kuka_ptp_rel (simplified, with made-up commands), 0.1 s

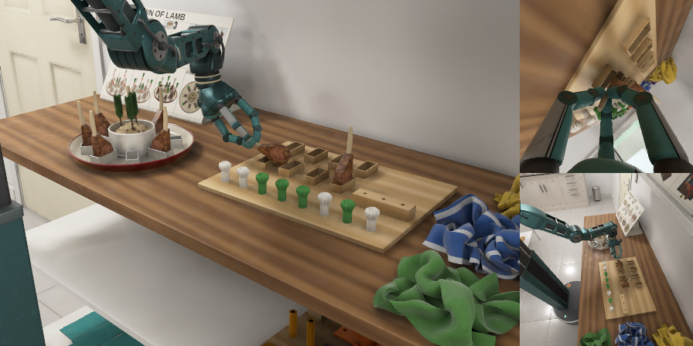R joints -20 35 53 -7 -89 99, 558 51 927, 14 -71 -69, 14 -67 73, 4, tips 0 -11 152, 9 5 151, -9 5 151. Torso joints 806. Base. Camera -402 -833 1415, 68 61 -40, 66 -75 -1

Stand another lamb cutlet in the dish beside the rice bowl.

PTP_REL {A1 0.01, A2 -0.29, A3 1.97, A4 0.00, A5 -1.67, A6 -0.20}
GRIP(1.5)
